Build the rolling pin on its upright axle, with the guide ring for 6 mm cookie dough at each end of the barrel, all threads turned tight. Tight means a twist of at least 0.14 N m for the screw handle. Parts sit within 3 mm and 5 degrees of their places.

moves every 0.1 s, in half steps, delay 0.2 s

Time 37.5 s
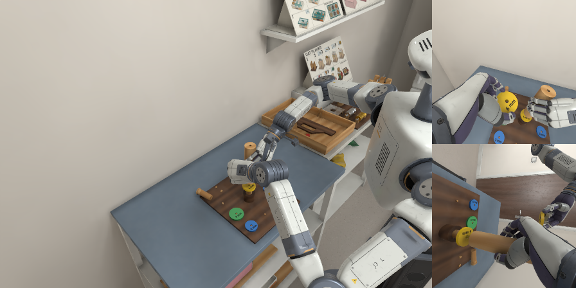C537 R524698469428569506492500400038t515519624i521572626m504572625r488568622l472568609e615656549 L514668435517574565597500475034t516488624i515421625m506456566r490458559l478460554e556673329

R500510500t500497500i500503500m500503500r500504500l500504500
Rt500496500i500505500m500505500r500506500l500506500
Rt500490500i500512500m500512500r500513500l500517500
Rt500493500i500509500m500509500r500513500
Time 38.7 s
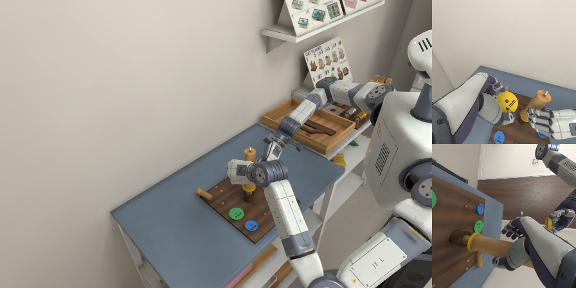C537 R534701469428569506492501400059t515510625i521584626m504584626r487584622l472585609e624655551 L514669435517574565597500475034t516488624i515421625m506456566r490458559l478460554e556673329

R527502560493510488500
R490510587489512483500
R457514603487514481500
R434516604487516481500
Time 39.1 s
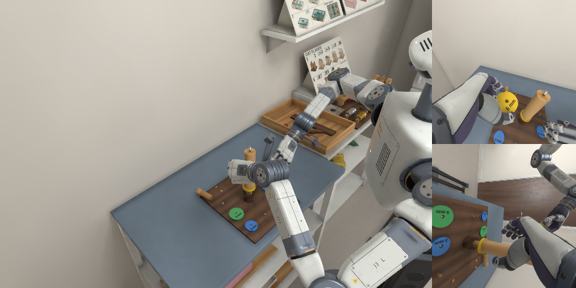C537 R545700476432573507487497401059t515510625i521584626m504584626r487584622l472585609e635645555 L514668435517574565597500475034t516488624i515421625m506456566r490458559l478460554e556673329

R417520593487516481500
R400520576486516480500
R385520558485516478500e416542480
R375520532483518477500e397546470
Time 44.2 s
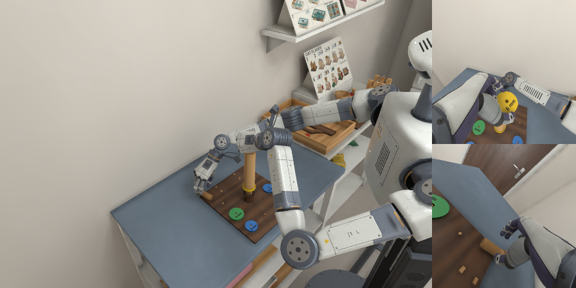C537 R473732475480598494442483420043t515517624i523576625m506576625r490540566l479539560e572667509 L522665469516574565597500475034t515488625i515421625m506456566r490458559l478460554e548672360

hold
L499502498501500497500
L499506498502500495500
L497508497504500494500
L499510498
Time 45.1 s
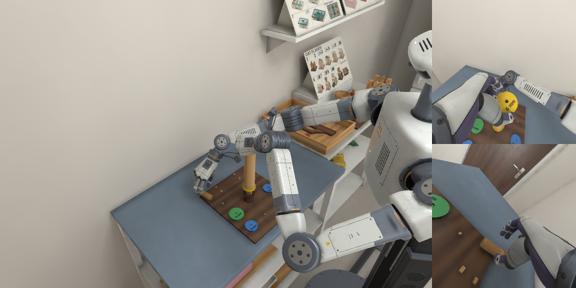C537 R473732475480598494442483420044t515517624i523576625m506576625r490540566l478539560e572667509 L522667468519572566597498475034t515488625i515421625m506456566r490458559l478460554e549674358

L500506500
L500506500
L500508500
L500510500
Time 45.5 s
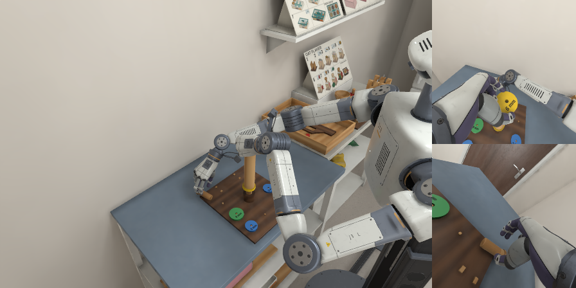C537 R473732475480598494442483420044t515517624i523576625m506576625r490540566l478539560e572667509 L522668468519572566597498475034t515488624i515421625m506456566r490458559l478460554e549675358

L500508500
L500504500
L500502500
hold
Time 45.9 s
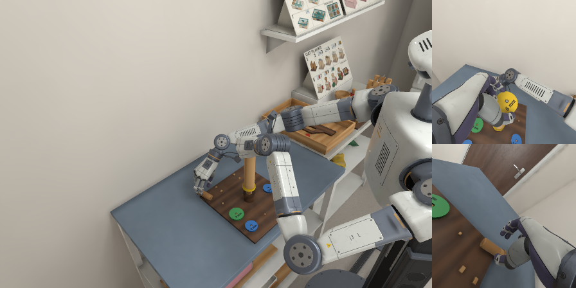C537 R473732475480598494442483420044t515517624i523576625m506576625r490540566l478539560e572667509 L522670469519572566597498475034t515488624i515421625m506456566r490458559l478460554e550675358

hold
R500516500 L500510500
R501532502 L500520500t501495500i500504500
R500540500499500498500 L500522500t500498500i500501500
R497534499t500506500i500494500m500494500 L500516500t499501500i500499500
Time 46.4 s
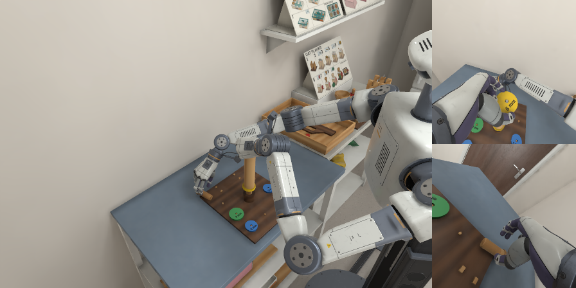C537 R473734475480598493442483420044t515517624i523576625m506576625r490540566l478539560e572668507 L522671469519572566597498475034t515488624i515421625m506456566r490458559l478460554e551676358

R497526499t500512500i500488500m500488500 L498508501t499503500i500497500
R498518501t500512500i500488500m500488500 Lt500505500i500495500
Rt500511500i500490500m500493500 Lt500508500i500491500m500500504r500500502l500500502
R500502500t500499500m500495500 Lt500505500m500500506r500499503l500500503
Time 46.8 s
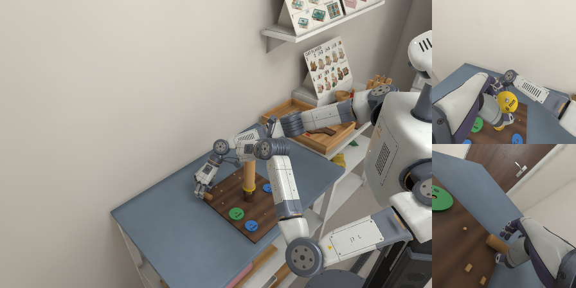C537 R473740475480598493442483420029t515524624i523568625m506568625r490540566l478539560e570670501 L522674469519572566597498475037t515490624i515419625m506456566r490458559l478460554e551677357

Rt501505499i500498499m500497499 Lm500500506r500502506l500500503
Rt502516495i499493497m500493497r500500498l500500498 L500500500i500499500m500500504
Rt503527490i498489496m499489495r500500497l501500497 Ll500500502
Rt503528490i498488496m499488495r500500497 Lm500500502r500500502
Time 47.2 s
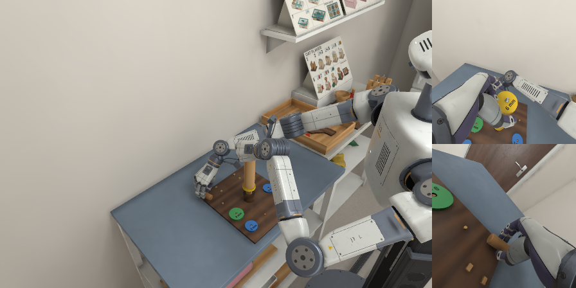C537 R473741475480598493442483420022t515526625i524564625m506564626r490540566l478539560e570670501 L522674468519572566597498475047t515496624i515411625m506456572r490459563l478460557e551677357

R500498500t503528490i498486496m499486494r500500497l501501497 L499498496l501500501
R500482500r500500497 L494496479l501500501
R500460500496502500500r500500497l500500498e508484538 L488494456
R503432501485510495500i498486495r500500497l500500498 L480498429508500499500l500501501
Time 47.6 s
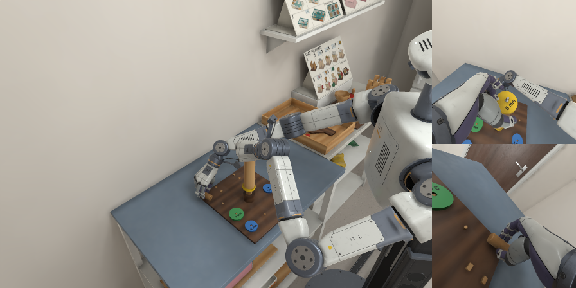C537 R473740475480598493442483420020t515529624i523564625m506563625r490540562l479540556e570670502 L522674468519572566597498475047t515496624i515411625m506457574r490460566l478460558e551677356

R510412503473516491500 L475504405518500497500e530514397
R516402503465520487500r500501497l500501498 L475520394524500495500
R520400503461522487500 L477532391525500497500
R522406502458524486500 L482538411518502497500
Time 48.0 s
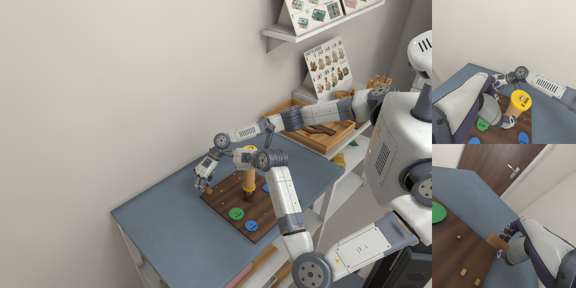C537 R474729475483597485437478426020t515528624i523563625m506563625r490540559l479540554e573666511 L518674456519569570597498475047t515496624i515411625m506456574r490460566l478461559e554679344

R526408505456526484500r500501499l500501498e541484559 L485534431512500498500l501500500
R529416504456526484500e543484557 L490520463
R532418505456526484500 L495508487502500499500
R534422504453526483500r499501499
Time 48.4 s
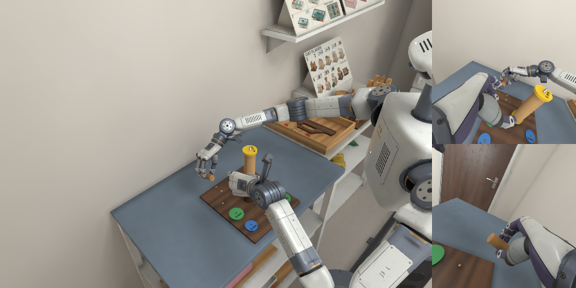C537 R479706475488590458421465449020t515528624i523563625m506563625r490541557l478541552e583662527 L514680436520558579597500475047t515496624i515411625m506456574r490460566l478461559e566682323

R536424504453526483500
R537426501453526483500
R540430500453526483500
R540432500453528483500e555478544
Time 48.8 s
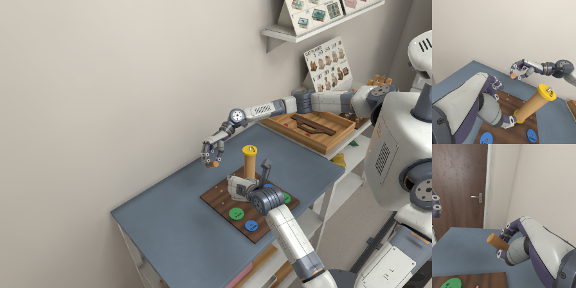C537 R486690474487573433410463477020t515528624i523563625m506563625r490542556l478542551e593660537 L514681435521557579597500475047t515496624i515411625m506456574r490460566l479461559e566682322

R542436499453528483500e554470542
R545438500453526483500
R548440497453526483500
R552444496455526483500 L500502500
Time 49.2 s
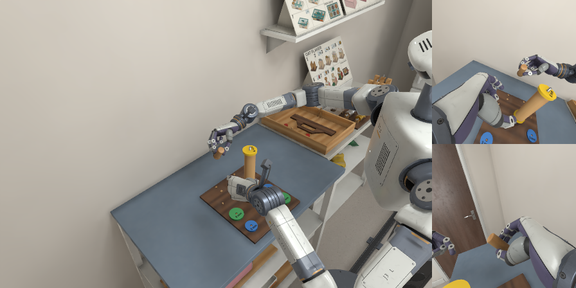C537 R494675474479551416405471506020t515528624i523563625m506563625r490542556l478542551e605655545 L514681435521557579597500475047t515496624i515411625m506456574r490460566l479461559e566682322

R555442494456526484500
R564444493454526485500
R571450495458524486500
R581464493472516489500
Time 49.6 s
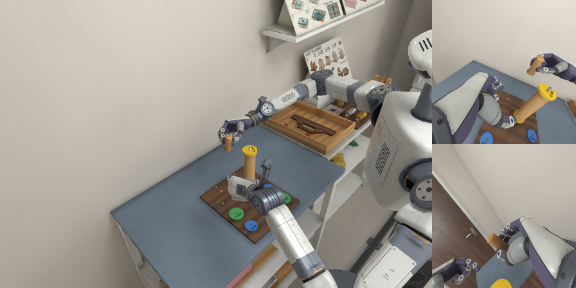C537 R505662473467525409406488531020t515528624i523563625m506563625r490542556l478542551e614640552 L514681435521557579597500475047t515496624i515411625m506456574r490460566l479461559e566682322

R583478493
R560498495497502499500
R533516498
R510520498
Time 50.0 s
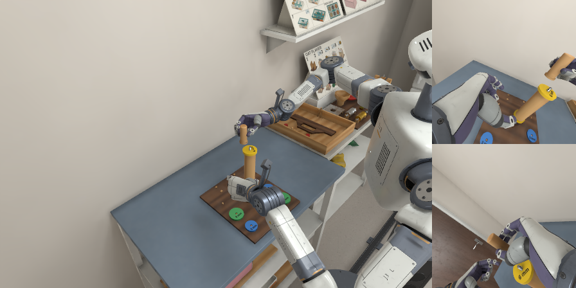C537 R521655472458512410409500542020t515528624i523563625m506563625r490542556l478542551e625634555 L514681435521557579597500475047t515496624i515411625m506456574r490460566l479461559e566682322

R501514497
R497508499500498500500
hold
Rt502528490m500487495r500501500
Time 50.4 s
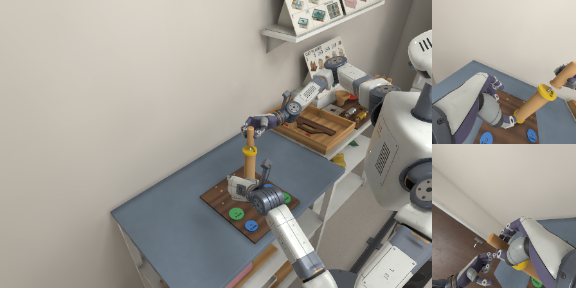C537 R523658471458512410409500542020t515528624i523563625m506563625r490542556l478542551e626636556 L514681435521557579597500475047t515496624i515411625m506456574r490460566l479461559e566682322

hold
hold
hold
R500502500
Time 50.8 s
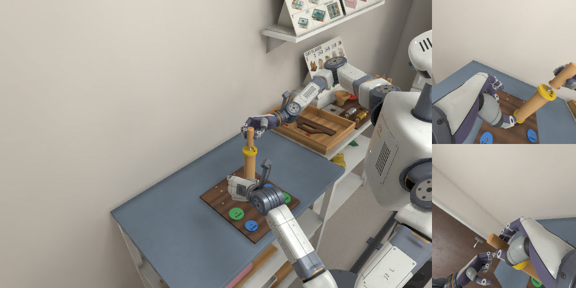C537 R523659471459512410409500542020t515528624i523563625m507563625r490543556l478542551e626636556 L514681435521557579597500475047t515496624i515411625m506456574r490460566l479461559e566682322

R503506501501500502500
R503510501
R501510502499500503500
R498510501
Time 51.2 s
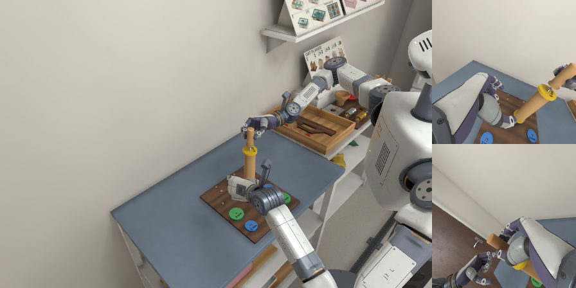C537 R523659471459512410409499541020t514528624i523563625m507563625r490543556l478542551e626636555 L514681435521557579597500475047t515496624i515411625m506456574r490460566l479461559e566682322

R498508501
R500506500
R500506500
R500506500
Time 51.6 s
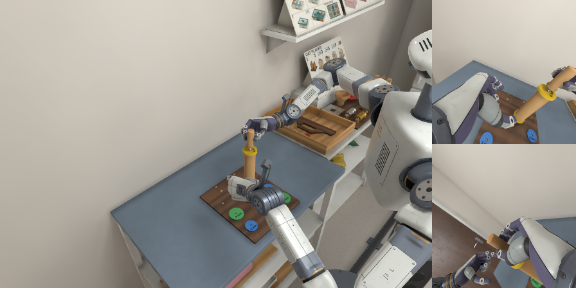C537 R523661472459511410409499541020t514528624i523563625m507563625r490543556l478542551e626638555 L514681435521557579597500475047t515496624i515411625m506456574r490460566l479461559e566682322

R500506500
R500506500
R500506500
R500506500
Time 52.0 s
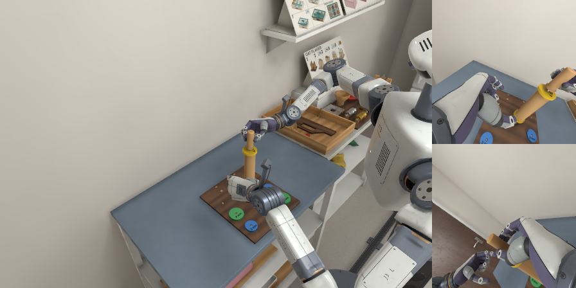C537 R523662472459511410409499541020t514528624i523563625m507563625r490543556l478542551e626638555 L514681435521557579597500475047t515496624i515411625m506456574r490460566l479461559e566682322

R500506500
R500504500t504528490m498486494
R500504500
hold
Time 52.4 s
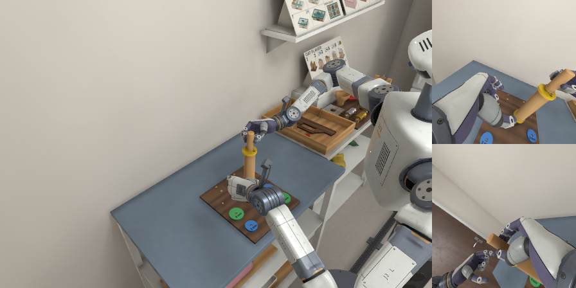C537 R523664472459511410409499541020t515528624i523563625m507563625r490543556l478542551e625639555 L514681435521557579597500475047t515496624i515411625m506456574r490460566l479461559e566682322

hold
Rt502521493i499490497m500490496 L501528504t500493500i500506500
Rt501507498i500497499m500496499 L503562507502500499500t500497500i500502500
Rt500499500i500501500m500501500 L503596514506500498500t500493500i500506500m500500498r500500498l500500499
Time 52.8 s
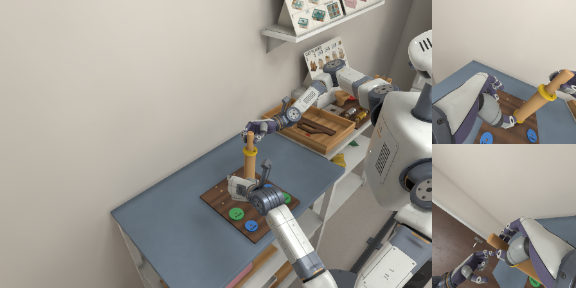C537 R523664472459511410409499541020t515528624i523563625m506563625r490543556l478542551e625639555 L514681435521557579597500475047t515496624i515411625m506456574r490460566l479461559e567682323

R500502500504496499500t500497500i500503500m500503500 L504614518508498499500t500495500i500505500m501500500r501500500l500500501
R496496500514480491500t500495500i499505500m500505500 L507624525512498498500m500500501r500500501l500500501
R489490500527460481500t499488500i500513500m500514500r500499502l500499504 L509626531514498497500t500496500i500505500m500500501r500500501
R485484501541444478500t499491500i500510500m500511500r500498506l500499503 L510616539516496496500t500497500i500504500
